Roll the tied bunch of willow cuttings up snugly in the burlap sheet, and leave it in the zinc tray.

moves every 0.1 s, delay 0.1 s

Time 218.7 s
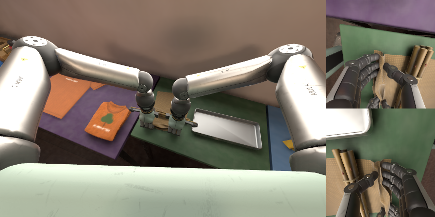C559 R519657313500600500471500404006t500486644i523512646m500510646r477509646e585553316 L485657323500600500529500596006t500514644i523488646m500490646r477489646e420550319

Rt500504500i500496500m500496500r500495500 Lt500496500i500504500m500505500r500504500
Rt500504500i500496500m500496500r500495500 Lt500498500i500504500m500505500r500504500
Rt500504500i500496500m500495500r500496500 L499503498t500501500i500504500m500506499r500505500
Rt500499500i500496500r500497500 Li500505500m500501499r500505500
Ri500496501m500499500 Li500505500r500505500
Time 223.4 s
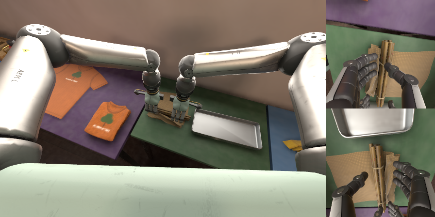C559 R524647331500600499471499404059t500461645i523538647m500538647r477538647e589545314 L491647342500600499529501596015t500517645i523484647m500484647r477485646e428544321

R503500508 L502499508
R504500511 L503500512
R505499514 L505499515
R505498517e496496501 L506498517
R506495517 L506496516502500500500
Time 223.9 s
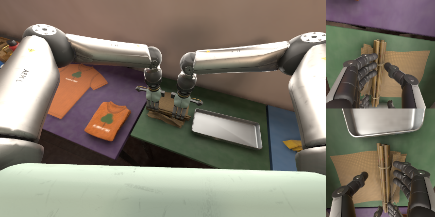C559 R526647337500600499471499404059t500461645i523538647m500538647r477538647e589545314 L493647348500600499529501596015t500517645i523484647m500484647r477485646e431544321

R505487513 L507489507507500498500
R506481508 L510484498512500496500
R515478504 L512487492514500496500
R525481502e518481492 L515494489514500496500e495496498
R532488501e519480490 L519498487515500495500
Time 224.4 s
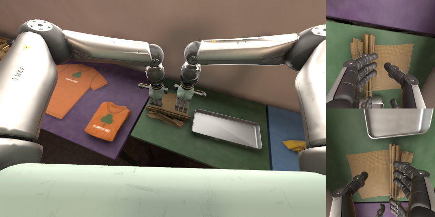C559 R531640343500600499471499404059t500461645i523538647m500538647r477538647e592540313 L498643351504599514529486595015t500517645i523484647m500484647r477485646e431542321

R536492501501500500500e522486488 L521500486515500495500
R536495499e524493487 L520502486515500496500
R532497498e522499488 L517503487514500496500
R526497499 L515505488512500496500
R518497499 L511507490509500497500
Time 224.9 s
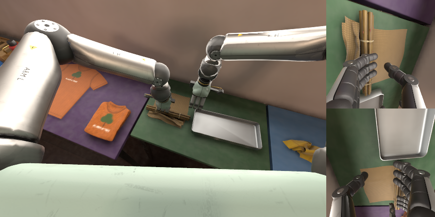C559 R549636344499600500471500404059t500461645i523538647m500538647r477538647e605533306 L508642345512591540526458587015t500517645i523484647m500484647r477485646e434543322

R509498499 L505504494505500498500
L501500498
hold
hold
hold
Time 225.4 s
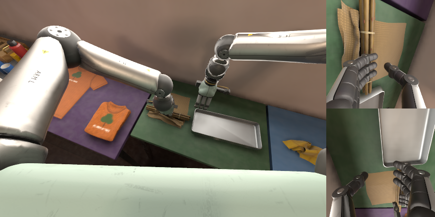C559 R554636344499600500471500404059t500461645i523538647m500538647r477538647e609533304 L512644343514587548525450583015t500517645i523484647m500484647r477485646e437545322

hold
R499499498
hold
hold
R497500501t500501500i500499500r500499500 L498499498
R489506511501500500500t500504500i500496500m500496500r500496500 L497499493502500500500t500503500i500497500m500497500r500496500
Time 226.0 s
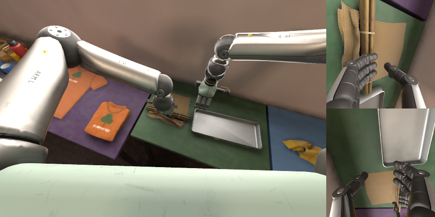C559 R554636344500600500471500404059t500461645i523538647m500538647r477538647e609533304 L511644343514587548525450583015t500517645i523484647m500484647r477485646e437545322

R479511523502500499500t500505500i500495500m500495500r500495500 L495498487505500499500t500507500i500493500m500493500r500493500
R469515530t500505500i500495500m500495500r500495500 L493497481506500498500t500510500i500490500m500490500r500490500
R461517530t500505500i500494500m500495500r500495500 L492497478507500498500t500511500i500489500m500490500r500489500
R455515524502500500500t500502500i500499500m500499500r500499500 L494502480507500498500m500493500
R451514517502500500500t500506499i500496499m500497499r500497499 L496509484505500498500r500496500
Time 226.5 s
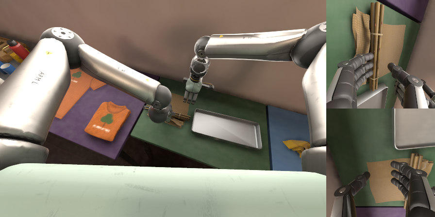C559 R539644357500600501471501404048t500466645i523531647m500532647r477532647e593538313 L509643335517581556524441578036t500527645i523474647m500474647r477474646e438546322

R452517514t500501500i500498500m500499500r500498500 L498514490
R457521512t500503500i500497500m500498500r500498500 L499515496
R473523507t500510498i500494499m500495499r500494499 L499512499
R489522502t500501500i500500499m500500501r500499500 L500508499
R499512499i500502500m500500501 Le501499500
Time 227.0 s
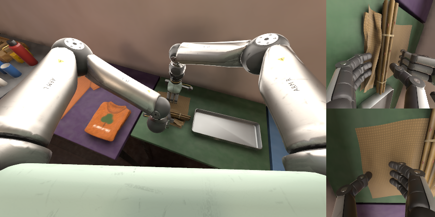C559 R519655364501600502471502404038t500473644i523526646m500528646r477527646e569548318 L508651332518579559523439576041t500531645i523471647m500471647r477471647e441552322

R501503498t500496501e497501501 L501500498
R501499499m500499500
hold
hold
hold
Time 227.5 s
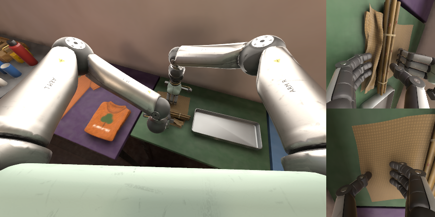C559 R518657364500600503471503404041t500470645i523529647m500529647r477529646e567549319 L508651332518579559523439576041t500531645i523471647m500471647r477471647e441552322

R500500499 L500501499
R500502499 L500502499
R500502499 L500502499
R500502499 L500502499
hold
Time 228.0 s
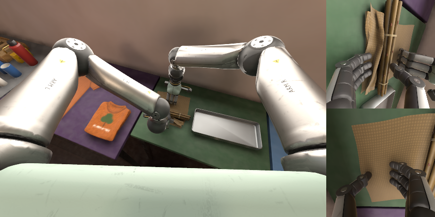C559 R518657364500600503471503404041t500470645i523529646m500529647r477529646e567549319 L508652332518579559523439576041t500531645i523471647m500471647r477471647e441553322

L500501498
L499501496
L498501493
R500501499 L498501492
L498501492m500499500
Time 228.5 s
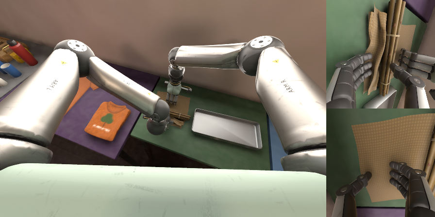C559 R518657364500600502471502404041t500470645i523529646m500529647r477529646e567550319 L508653330518579559523439576041t500531645i523472646m500472646r477472646e441554322

Rm500501500 L498501492
L498501493
L498501493497500501500m500498501r500498501
L498501493494500502500i500497501m500497501
L499501494494500502500r500497501
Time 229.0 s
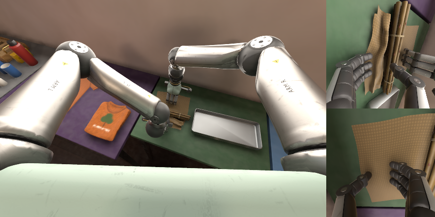C559 R518657364500600502471502404041t500470645i523529646m500529646r477529646e567550319 L506653327517581556523441577040t500531645i523473646m500473646r477473646e442555322

L499501494494500502500i500496501m500496501
Ri500500501r500501500 L498501494493500502500r500496501
L498502494493500502500m500496501
R500502499 L498502494493500502500i500496500r500496500
L498501494494500502500i500495500m500495500
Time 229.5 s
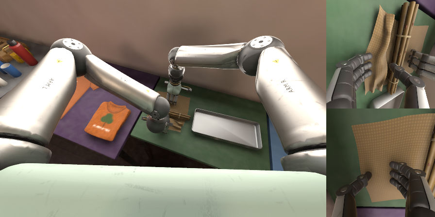C559 R518657364500600502471502404041t500470645i523529647m500529646r477529646e567550319 L506654324514588546525452584040t500531645i523472647m500472647r477473647e440553322

Rm500500501 Lr500495500
hold
Lm500496501
Li500497501r500497501
Ri500501500
L500502496498500501500m500497501
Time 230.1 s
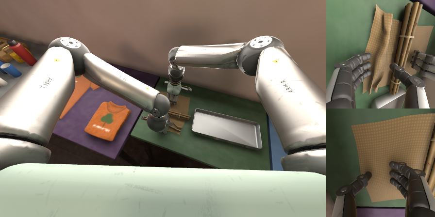C559 R518657364500600502471502404041t500470645i523529647m500529647r477529646e567550319 L505654323513590542526456586042t500531645i523470646m500470646r477470646e439552322

Rm500501500 L498502493495500502500i500498501
L497502490493500502500
L496502488492500502500
L496502487491500503500r500498501
L496502486491500503500
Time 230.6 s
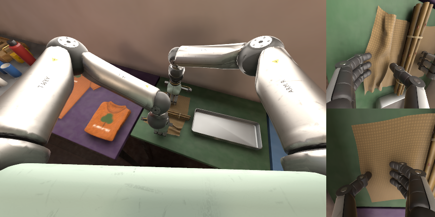C559 R518657364500600502472502404041t500470645i523529646m500529646r477529646e567550319 L504654319510594532527467590042t500531645i523470647m500470647r477470647e438552322

L497502487492500502500m500498501
L497501489493500502500
Rr500499500 L497501492495500502500i500499500
Rm500501501 L499501496m500499500r500499500
Li500501500
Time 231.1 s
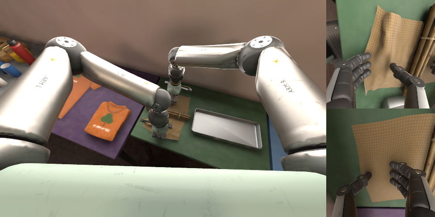C559 R518657364500600502472502404041t500470645i523529646m500529646r477529646e567550319 L502655313506598520528479594043t500531645i523469647m500470647r477470647e437552322

Lm500499500
Li500502500r500499500
Ri500501501 Lm500499500
R500495499 L499497500m500499500
R500481499500500500500 L498490502m500500499r500499500
R500469493 L490486505m500501500r500501500
R500466480i500499499m500499499 L477487509
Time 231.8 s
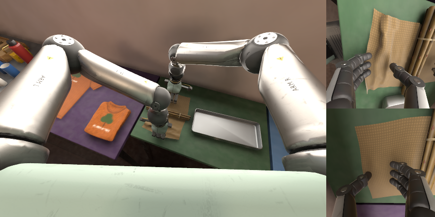C559 R518652364500600502472502404042t500470645i523530647m500530647r477528646e568547318 L502652314506598520529479594043t500531645i523471647m500470646r477470647e436550321

R500475466499500500500r500501500 L467493514
R500487456 L463499517
R500497452e519497496 L471505514
R500500450499500500500e517499497 L483510509e480504495
R502500450498500500500e514501497 L493511503499500500500e494503497
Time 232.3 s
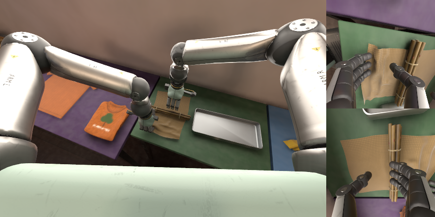C559 R519642343500600502472502404041t500470645i523529646m500529646r477529646e580539317 L486651322506598520528479594042t500531645i523471647m500471647r477471647e418547318

R502500450e512502497 L498509501e498503499
R501502449e509504498 L500507497497499501500e501507500
R500499451499500501500e506503498 L499502493495499502500e502504501
R500505454 L497502490494500502500e501501501
R500517462499500500500 L497502489493500502500i500499500
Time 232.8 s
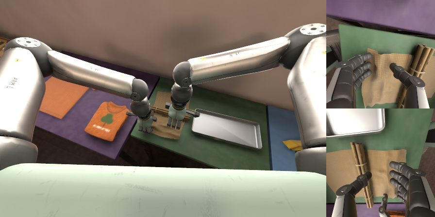C559 R519644316499600500471500404041t500470645i523529646m500529646r477529646e586541316 L484656321504599514528485595042t500531645i523472647m500471647r477471647e416550318

R500525474 L497502491492500502500
R500526488 L499501495492500502500r500499500
R501519497 L500500498494500502500
R501509499
hold
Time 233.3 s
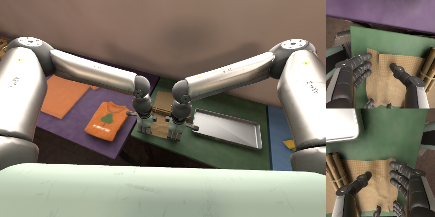C559 R519655307500600499471499404041t500470645i523529646m500529646r477529646e584550316 L483657318500600501528499596042t500531645i523471647m500471647r477471647e418550318

R500499499500500500500
hold
L500500500
R500501500 L500502500
R500502500 L500503499
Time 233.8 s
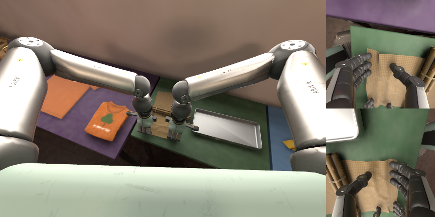C559 R519655307500600499472499404041t500470645i523529646m500529646r477529646e584550316 L483657318500600502528498596042t500531645i523471647m500471647r477471647e418550318

R500504499 L500504499
R500504499
R500503499
R500502499 L500503499
R500501499 Lt500500499
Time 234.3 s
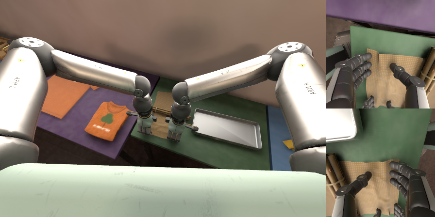C559 R519657308500600499471499404041t500470645i523529646m500529646r477529646e584552316 L483657318500600501528499596042t500531645i523471647m500471647r477471646e418550319

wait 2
Rt500499500
R500501500t500503500i500498500m500497500r500497500 L500503500t500498500i500503500m500503500r500503500
R501502501t500505500i500496500m500496500r500495500 L500502501t500496500i500505500m500505500r500505500
R501502502m500496500 L501502502
R501502502t500505500i500496500m500496500r500495500 L501502503t500496500i500505500m500505500r500505500
R501502502t500505500i500496500m500496500r500495500 L501502503t500496500i500505500m500504500r500504500
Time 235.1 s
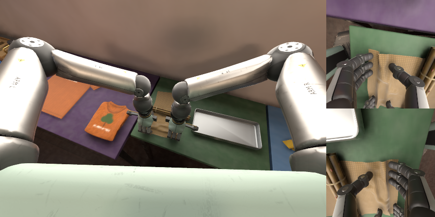C559 R519657308500600499471499404034t500473645i523526646m500525646r477525646e584552316 L483657319500600501529499596035t500527644i523475646m500475646r477475646e418550319

R501502502t500505500i500496500m500496500 L501502503m500504500r500504500
R501502502t500504500i500496500m500496500r500496500 L501502503t500496500i500504500m500504500r500504500
R502502502t500504500i500496500m500496500r500496500 L501502503i500504501m500504501r500504501
R502502503t500504500m500496500r500496500 L501502503t500497501i500504501m500504501r500504501
Rt500504501i500497501m500496501r500496501 L501502503t500497500i500504500m500504500r500504500
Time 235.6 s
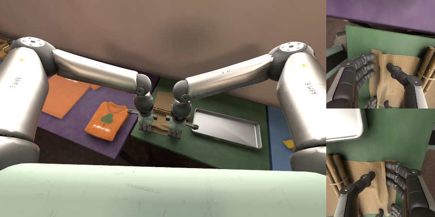C559 R520657310500600500472499404022t500479644i523520646m500520646r477519646e585552316 L484657320500600501529499596024t500522644i523481647m500480646r477481647e419550319

R501502502t500503501i500497501m500496501r500496501 L501503503t500496501i500505500m500505500r500505500
R502502503t500504500i500496500m500496500r500495500 L501502503t500496500i500505500m500505500r500505500
R502503503t500505500i500495500m500495500r500494500 L501502503t500496500i500505500m500504500r500505500
R502503503t500504500i500495500m500495500r500495500 L501502503t500496500i500505500m500504500r500505500
R501502502t500504500m500495500r500495500 L500502502t500496500i500504500m500504500r500505500
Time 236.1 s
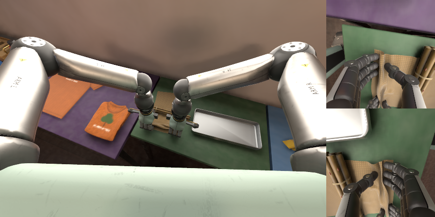C559 R520657312499600499472499404010t500486644i523515646m500514647r477512647e586551316 L484657322500600501529499596012t500517644i523487646m500487646r477488646e419550319

R501502501t500504500i500496500m500495500r500495500 Lt500496500i500504500m500504500r500504500
Rt500504500i500496500m500495500r500495500 Li500504500m500504500r500504500
Ri500496500m500495500r500495500 Lt500496500i500504500m500504500r500504500
Rt500504500i500496500m500495500r500495500 Li500504500m500504500r500504500
Ri500496500m500495500r500495500 Lt500497501i500504501m500504501r500504501
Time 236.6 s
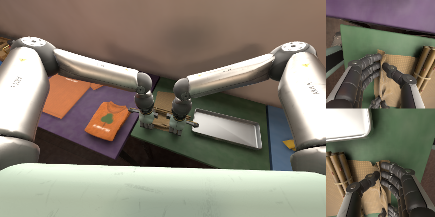C559 R520657312499600499472499404000t500490645i523509646m500508647r477505647e586551316 L484657323501600502529498596001t500512644i523494646m500493646r477494646e419550319

Rt500499500i500496500m500499500r500495500 Lt500496500i500504500m500504500r500504500
R501502499i500496500 Li500505500m500505500r500504500
R501497500i500496500 L500497501i500502499m500503499r500502499
R502489502i500496500 L500490502t500488495i500505498m500507497r500505498
R502482506m500499500 L502483505t500480490i500509496m500512495r500509496
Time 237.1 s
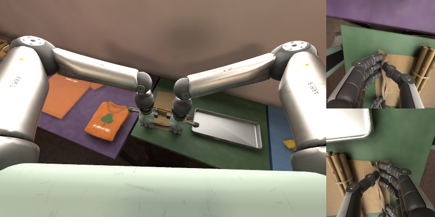C559 R521656312500600499472499404001t500489645i523504646m500507647r477500647e586551315 L485656323500600502529498596000t500511646i523499646m500494647r477499646e419550319

R502479509t500508497i500498499m500495498r500496498 L504479508t500478488i500509495m500514494r500510495
R503480514t500515493i500495497m500491496r500492496 L506480516
R506483521t500521489i500492495m500488494r500489494 L508485523i500503498
R509490528m500487494 L510490531i500501500
R511495532r500493496 L511495535
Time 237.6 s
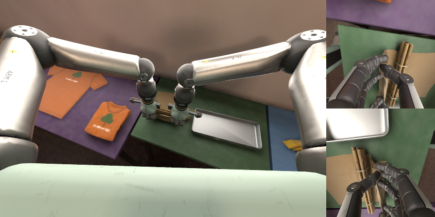C559 R523646321500600499472499404000t500492644i523497643m500508647r477496645e589544315 L488646332501600502529498596000t500506644i523508641m500491648r477505644e421544319

R510499530 L510500533
R509502526 L508502529
R507503519 L505502521
R505502512e499497501 L503502514
R503501505e499497501 L501501506
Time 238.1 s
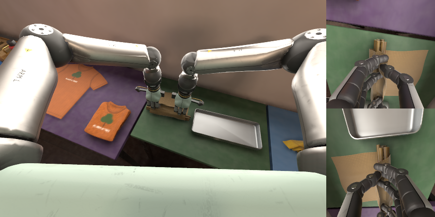C559 R527647335499600499472499404000t500492644i523494641m500508647r477495644e590543314 L492647347500600501529499596000t500506644i523508642m500491648r477505644e429544321

hold
R500500499
hold
Rt500517490
Rt500508495i500509503m500495497r500504500 L499500501t500488493i500496501m500512494r500500499
R500500499t500487500i500526505m500514500r500518502 L500500502t500500498i500485504m500502497r500489502
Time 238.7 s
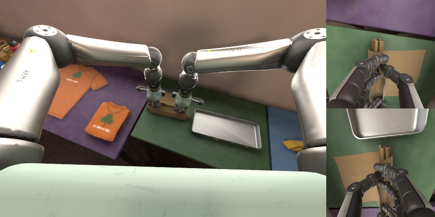C559 R527648337500600499472499404000t500492644i523494641m500508647r477495644e590543314 L493648349501600501529498596000t500506644i523508642m500491648r477505644e431545321

R501500501t500474502i500538505m500522500r500539503 L500500503t500509501i500480504m500495498r500481503
R501500504t500471502i500530503m500528500r500533502 L501501504t500512502i500483504m500494499r500482503
R502500507t500476501i500520501 L502501505t500512502i500488502m500494500
R503500509i500511499r500512499 L502499507t500506501m500497500r500495500
R503499510t500493500m500504500 L503498509t500502500
